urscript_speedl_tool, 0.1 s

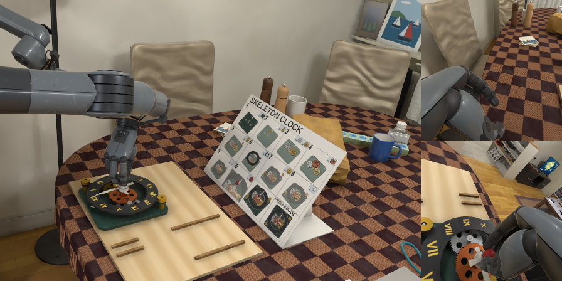R -168 642 1013, 2 100 -1, -25 0 -97, 9, tips 17 33 124, 25 59 125, 6 58 125, -14 43 56. L -365 561 1307, 45 84 -29, -40 -10 -91, 13, tips 16 -26 123, 25 -67 125, 6 -43 74, -13 -40 67. Base. Camera 736, 5 44 90, 99 -11 0

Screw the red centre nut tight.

speedl(in_tool([0.000, 0.000, 0.000, 0.03, 0.01, -1.54]), a=5) # right
rq_move(227) # right
set_thumb([0.000, 0.000, 0.000]) # right
set_index([0.000, 0.000, 0.000]) # right
set_middle([0.000, 0.000, 0.000]) # right
set_ring([0.000, 0.000, 0.000]) # right
speedl(in_tool([0.000, 0.000, 0.000, 0.00, 0.00, 0.00]), a=5) # left
rq_move(219) # left
set_thumb([0.000, 0.000, 0.000]) # left
set_index([0.000, 0.000, 0.000]) # left
set_middle([0.000, 0.000, 0.000]) # left
set_ring([0.000, 0.000, 0.000]) # left
set_base([0.000, 0.000, 0.00])
